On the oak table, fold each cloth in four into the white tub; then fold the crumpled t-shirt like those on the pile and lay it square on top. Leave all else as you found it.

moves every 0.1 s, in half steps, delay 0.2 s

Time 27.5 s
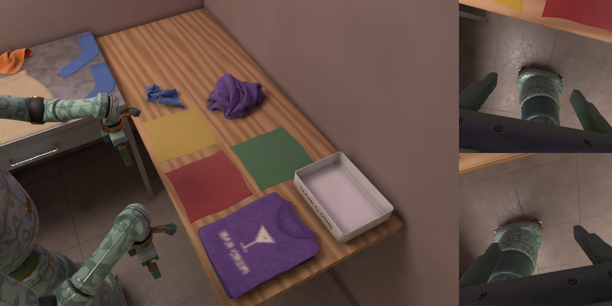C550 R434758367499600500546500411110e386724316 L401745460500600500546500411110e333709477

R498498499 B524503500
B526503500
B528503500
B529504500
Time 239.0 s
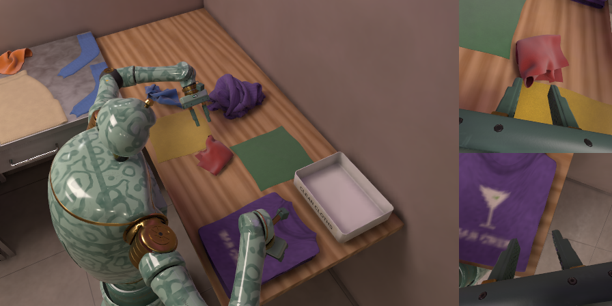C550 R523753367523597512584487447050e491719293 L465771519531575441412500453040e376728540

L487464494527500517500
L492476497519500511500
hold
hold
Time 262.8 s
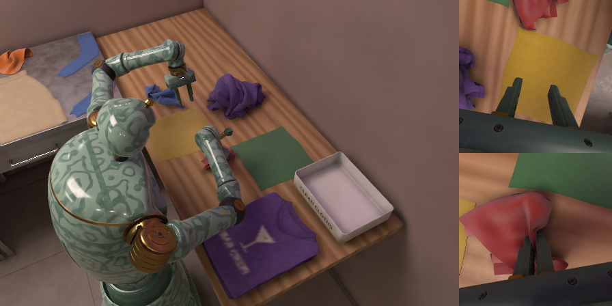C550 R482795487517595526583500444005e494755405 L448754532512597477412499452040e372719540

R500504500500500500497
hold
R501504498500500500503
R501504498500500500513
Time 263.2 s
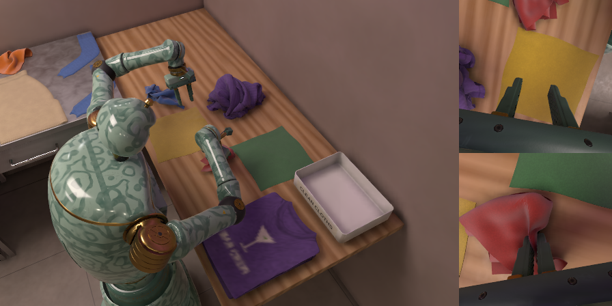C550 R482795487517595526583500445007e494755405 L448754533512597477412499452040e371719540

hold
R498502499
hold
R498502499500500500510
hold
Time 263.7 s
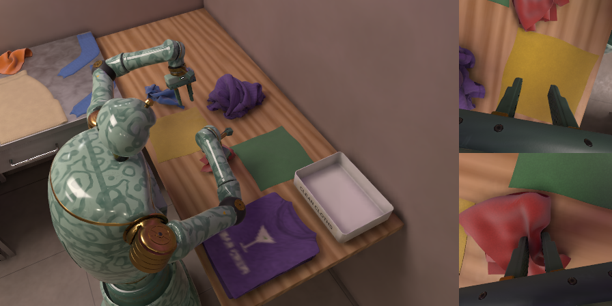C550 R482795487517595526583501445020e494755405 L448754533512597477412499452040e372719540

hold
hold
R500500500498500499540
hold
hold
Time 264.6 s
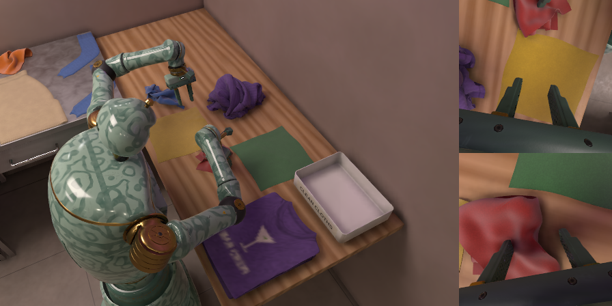C550 R482795487517595525583500445070e494755405 L448754533512597477412499452040e372719540

R500446500
R498448499
R497448500
R498452489502498501494
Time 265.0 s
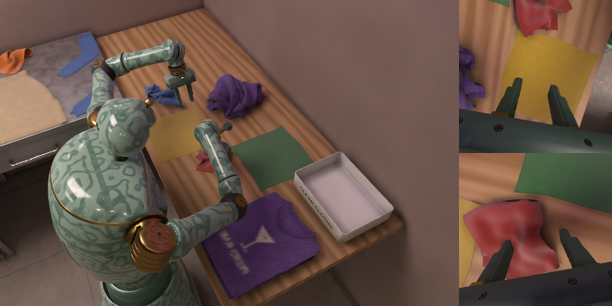C550 R482788487517595525583500445070e496751406 L448754533512597477412499452040e371719540

R497462466504494498500e523496477
R497470449505490496488 L500500497
R495472445505488496500
R496472446504488498482
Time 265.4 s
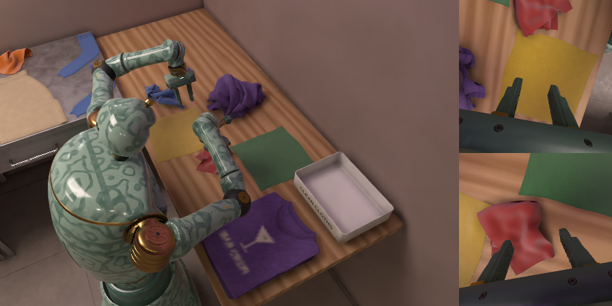C550 R482777484517595527584500446070e499747405 L448754533512596477412499452040e371719540

R495472445504490498500
R495472445507490497494
R495472445507488497500
R495472445504488498494
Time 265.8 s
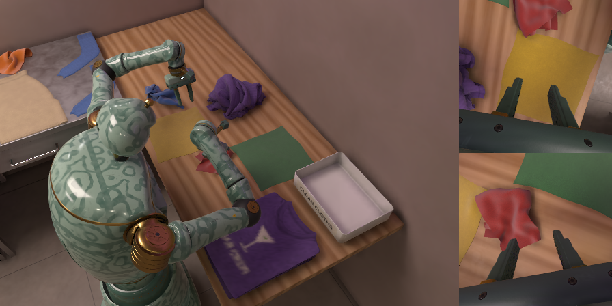C550 R481772474517593532588500453052e506745396 L448754532512596477412499452040e371719540

R496472446504488498500e523488460
R495478458502492497500e516494470
R497490476501496498500e508496486
hold
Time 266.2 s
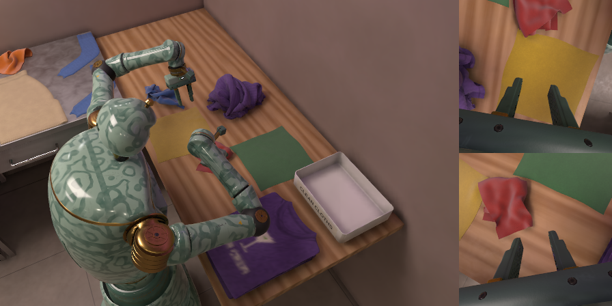C550 R480766463516591538592501460040e512743388 L448754532512596477412499452040e371719540

R500500500
hold
R498494499e505478496 L498494499
R498482499e515434489 L498482499501500498500e498486499
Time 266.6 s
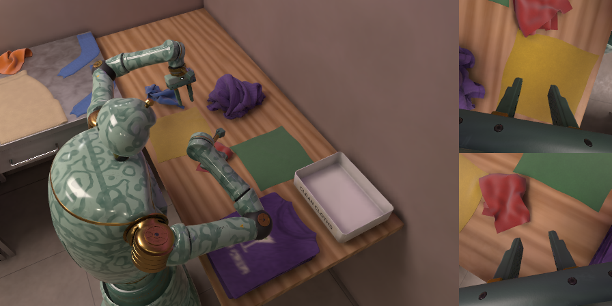C550 R480764458516591539593500463040e513743386 L448754533512596477412499452040e371719540

R498466499e515398481 L498468499e498476496
R498454499501500498500e508382479 L497454498e501468496
R498444499e501380478 L497444498e503460495
R498442499e497392481 L498442499e505458496
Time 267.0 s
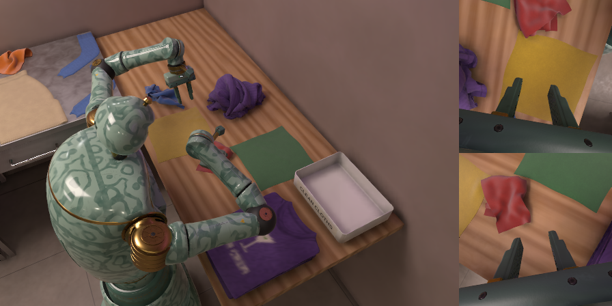C550 R480760458516591539593500463040e516730384 L448750532513597477412500452040e371717540

R498448499e493410483 L500448500e505460496
R500452500e490420486 L500452500e502460497
R501454498e490430486 L501458498e501460496
R500456497e490434486 L500458500e501460496
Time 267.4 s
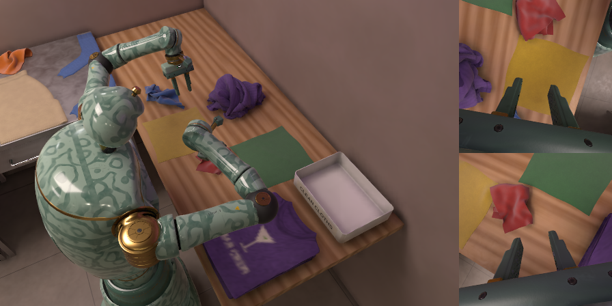C550 R479749458516590539593499463040e515708380 L448739532513597477412500452040e372708539

R500456500e489430488 L500456500e501460496
R500456500e488430489 L500456500e501458496
R500462500e488434489 L500462500e501458496
R500470500e490440490 L500472500e501462496
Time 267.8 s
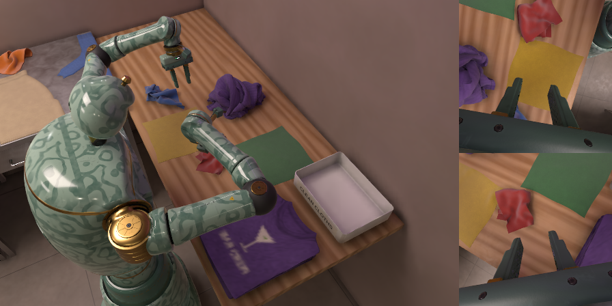C550 R479741458516591539593499463040e512692378 L448731532513596477412500452040e372699538

R500484500499500502500e493456493 L501486498e501478498
R500496500e499478494
hold
L500498500500500500500
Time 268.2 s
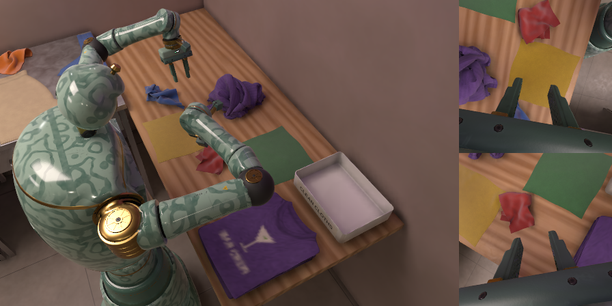C550 R479734458516591539593500463040e510680376 L448724532513597477412500452040e372692537

hold
R498498499
B499502500
L500498500 B497507500
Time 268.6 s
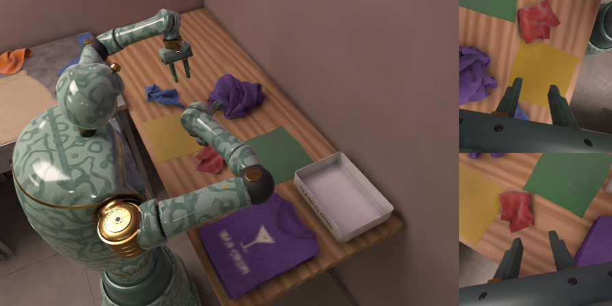C550 R480734458516591539593500463040e510679376 L448724532512597477412500452040e372692537

B494513500
B491519500
B488525500
B485530500
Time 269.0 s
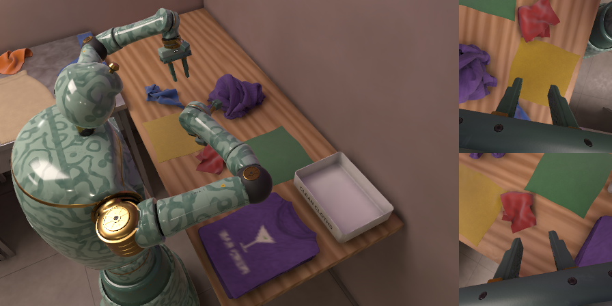C550 R478734459515591539593500463040e508679378 L447724533512597477412500452040e370692539

B483534500
B482537500
B482539500
B481541500
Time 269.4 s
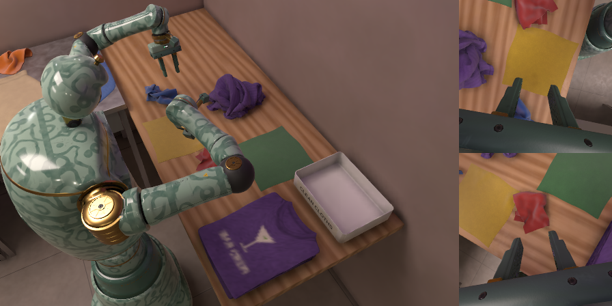C550 R466734468515591539593500463040e497679386 L435724542512597477412500452040e359692547

B481541500
B481540499
B482537499
B483534500
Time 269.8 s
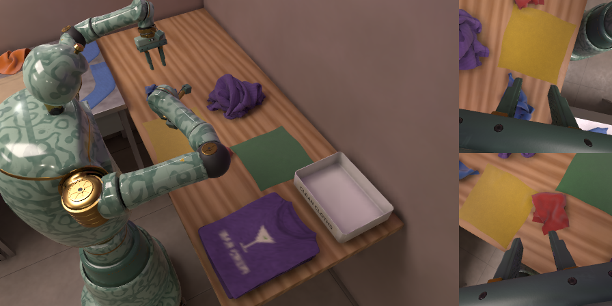C550 R452734480516591539593500463040e482679398 L420724554512597477412500452040e345692558

B485530500
B488525500
B491519500
B494513500
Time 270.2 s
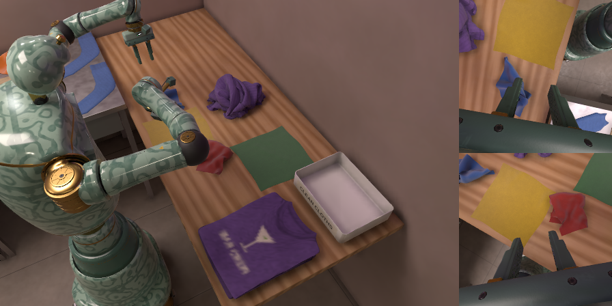C550 R440734488516591539593500463040e469679407 L409724562512597477412500452040e332692568

B497506500
hold
hold
hold
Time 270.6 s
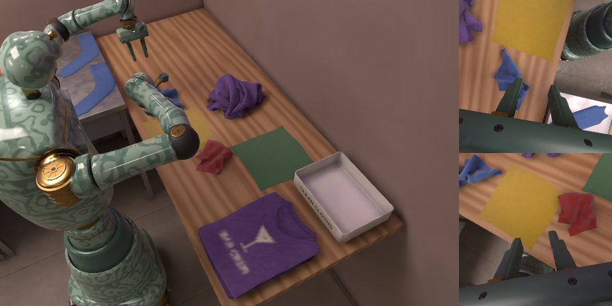C550 R433734494516591538593500463040e464679411 L402724568513596477412500452040e327692572

hold
R507512497497486498500 L510510490502498501500
R516526491492472497500 L522520479503498502500
R521534491491466496500 L527524475505496503500
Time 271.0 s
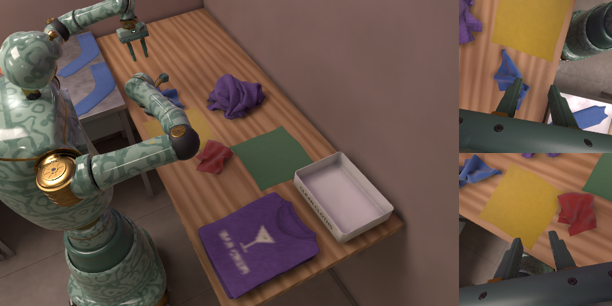C550 R434734493516591539593500463040e464679411 L402724567512597477412500452040e327692572

R521532491491466496500 L527524475505496503500
R517532493489466495500 L524524476505496503500
R519532491489466495500 L524524476506498502500
R520532489492466494500 L524524476506498502500
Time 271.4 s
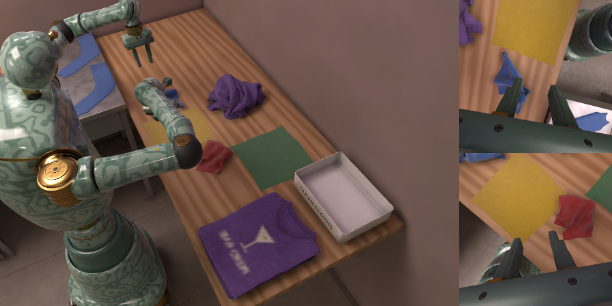C550 R437740492509593536599496485040e466686408 L408729563511597480413499450040e332694572

R520532489492466494500 L526524477503496502500
R519530491491466496500 L527522475503496502500
R519532491491466496500 L526524477505496503500
R519532491491466496500 L524524476506496502500
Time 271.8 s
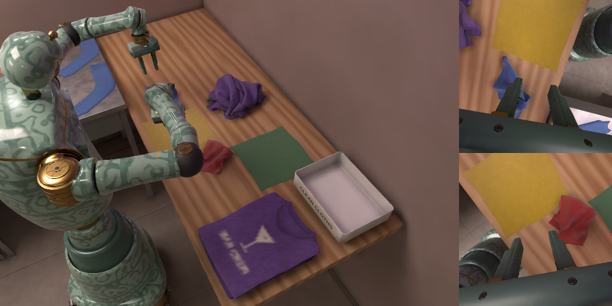C550 R441747490504595532599492510040e466691405 L413734558509598484414499448040e338697572

R520532489489466495500 L524524476506496502500
R520530489489466495500 L524524476505498503500
R520530489492468494497 L526522477503496502497
R521532491492466494500 L526524477503496502500
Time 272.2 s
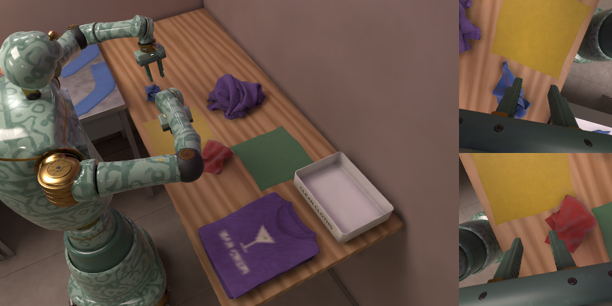C550 R445753489500596526594491532040e466696405 L418739553508599487416500446040e344700571

R521532491491466496500 L524524476506496502500
R519530491491466496500 L524524476506498502500
R519530491491466496500 L526524474505498503500
R520530489490466493500 L526524477505496503500
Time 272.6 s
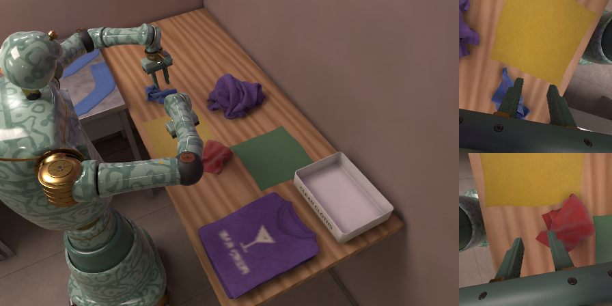C550 R449760487498598520583491555037e465700405 L423744549506599490417499444037e352703569

R521532491490466493500 L526524477505496503500
R521532491492466494500 L524522476504496501500
R521530491491466496500 L524522476504496501500
R521530488491466496500 L526524474503496502500
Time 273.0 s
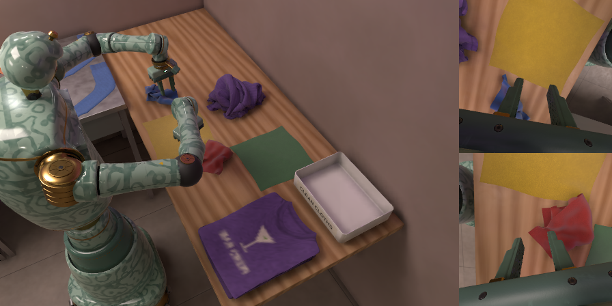C550 R454768484497599511563493577037e464703407 L430750543503600495419499442037e359705567

R521530491492468494500 L526524477505496503500
R522532489490466493500 L526524477506498502500
R520530489491468496500 L523520477506498502500
R511516495495480497500 L513514485
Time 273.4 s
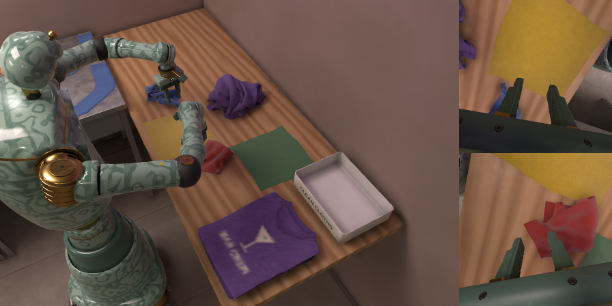C550 R458774483497600505545496589037e463707409 L434755538501600497420499440037e367708563

R503504500
hold
hold
L500498500
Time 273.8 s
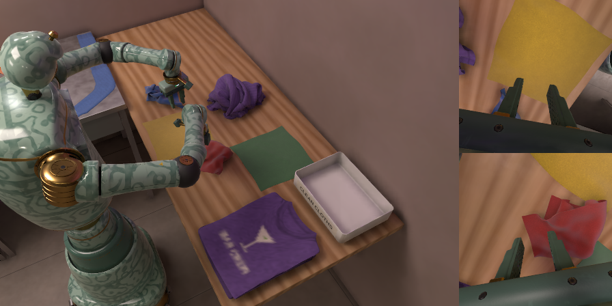C550 R462779481500600500527500596037e461709410 L439759535500600500421500439037e371709560

hold
R500508500
R497522500
R494534501500500500497
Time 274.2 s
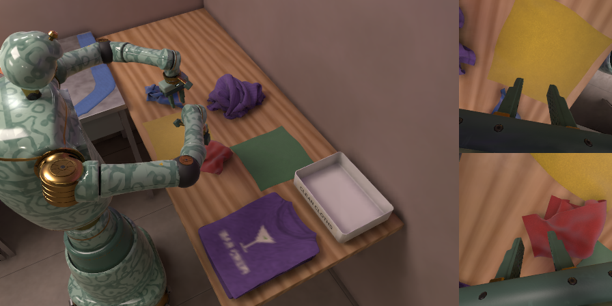C550 R462779481500600500528500596037e461709410 L438759535500600500421500439037e371709560

R494538501
R494540501
R494538501
R496534499
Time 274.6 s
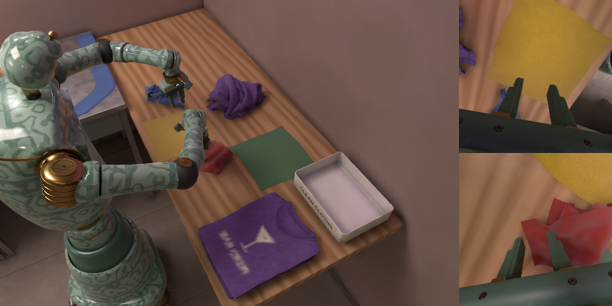C550 R461786482500600500528500596034e460713411 L438759535500600500421500439037e371709560

R498530499
R500526500
R500524500
R500518500
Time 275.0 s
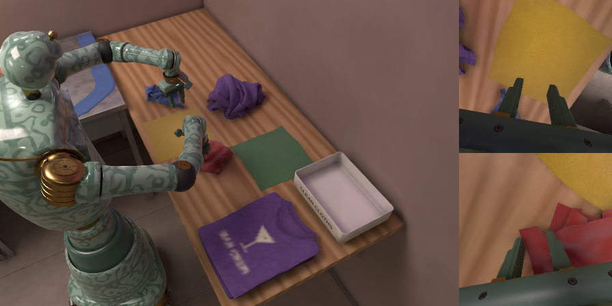C550 R460793482500600500528500596034e458717412 L438759535500600500421500439037e371709560

hold
R498502499
hold
hold
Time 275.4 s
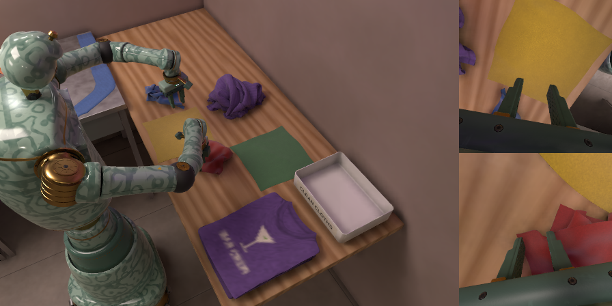C550 R460796482500600500528500596034e456719413 L438759535500600500421500439037e371709560

hold
hold
R498502499
hold
hold
R498502499499500502492
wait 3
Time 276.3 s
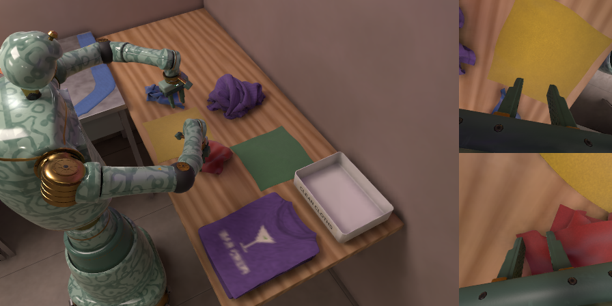C550 R460796482500600501528499596026e456719412 L438759535500600500421500439037e371709560

R498502499498500499493
hold
hold
hold
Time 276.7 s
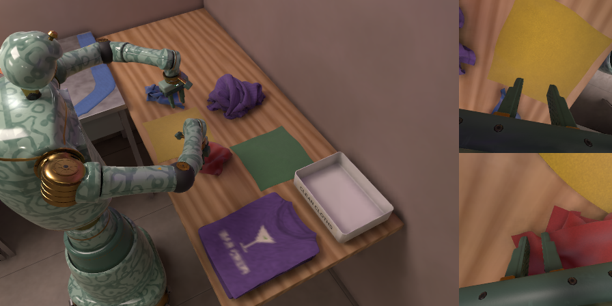C550 R460796482500600500528500596019e456719413 L438759535500600500421500439037e371709560

R500502497499500502493
hold
R500502497500500500500
hold
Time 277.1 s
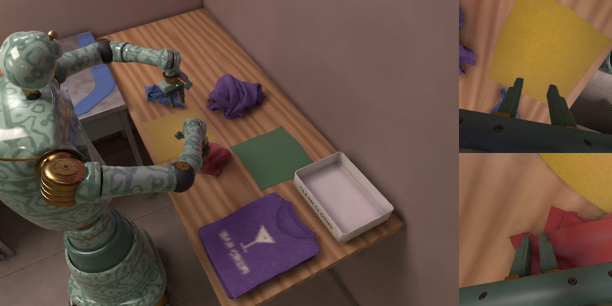C550 R460796482500600500528500596012e456719413 L438759535500600500421500439037e371709560

R498502499500500500496
hold
hold
hold
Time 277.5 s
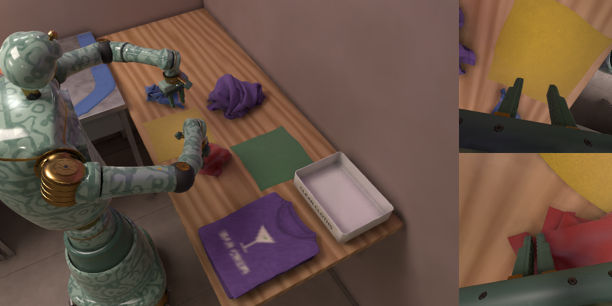C550 R460796482500600500528499596006e456719412 L438759535500600500421500439037e371709560

R501502498499500502495
hold
hold
hold
hold
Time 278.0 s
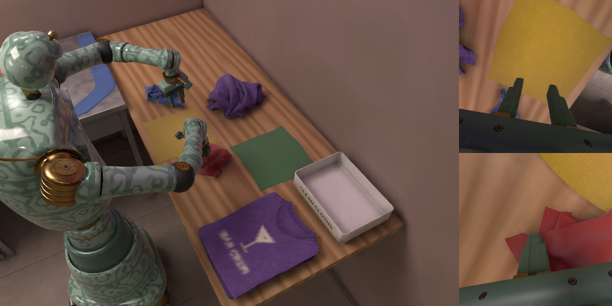C550 R460796482500600500528500596000e456719413 L438759535500600500421500439037e371709560

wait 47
R502494501
R504486505
R506480509
R508478510
R515484518
R520494524
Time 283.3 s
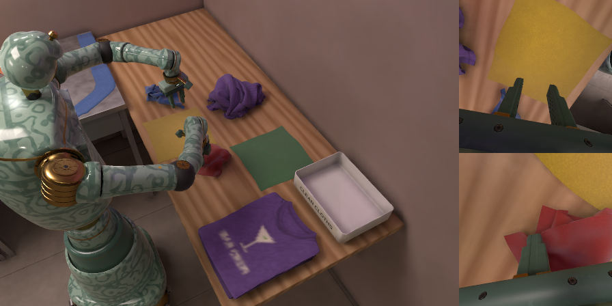C550 R461794483500600500528500596000e457718414 L439759535500600500421500439037e371709560

R516506519
R507514507
R500516500
R500516497501500498500
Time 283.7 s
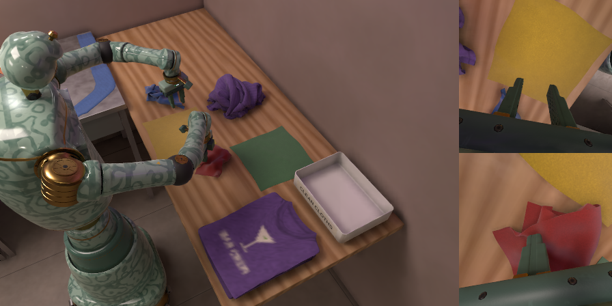C550 R464793487499600500528500596000e455717418 L438759535500600500421500439037e371709560

R498512499
hold
hold
hold
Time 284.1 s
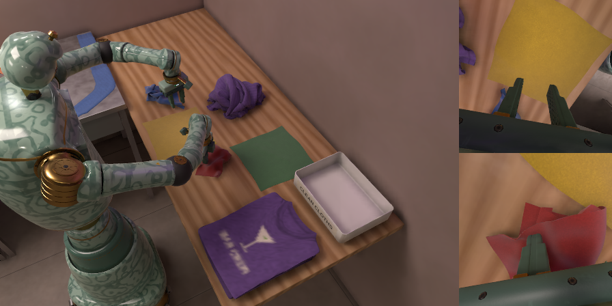C550 R465796487500600500528500596000e454719419 L438759535500600500421500439037e371709560

R493500485500504500500
R489500470500506500500
R488500462500508500500
R486500464500508500500
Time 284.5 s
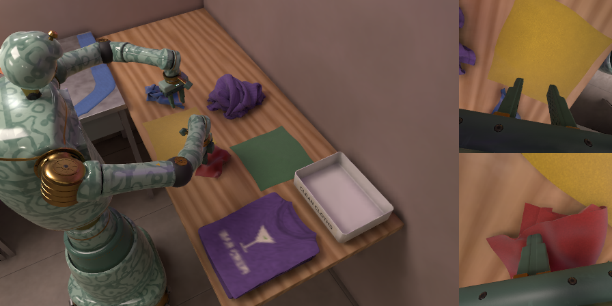C550 R464796486500600500529500596000e454719417 L438759535500600500421500439037e371709560

R485500465499508502500
R485502465499508502500
R485502465500510500500
R486500464500510500500
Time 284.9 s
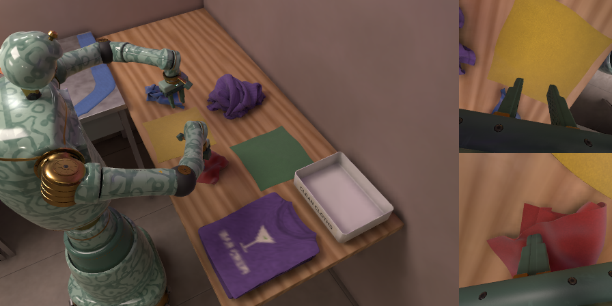C550 R461796478500600500535500594000e458719409 L438759535500600500421500439037e371709560

R486500464499508502500
R486502464499508502500
R485502465500508500500
R485500465500508500500
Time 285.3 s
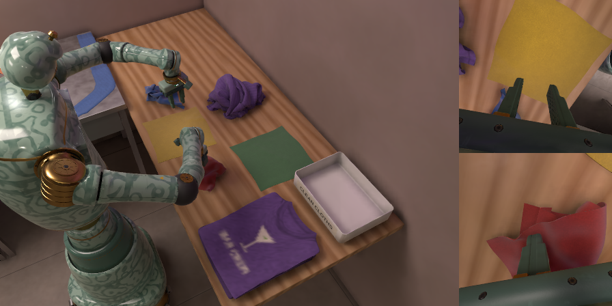C550 R458796471500600501541499591000e460719402 L438759535500600500421500439037e371709560

R486502464499510502500
R488502465497510500500
R487502466498510499500
R485502465500510500500
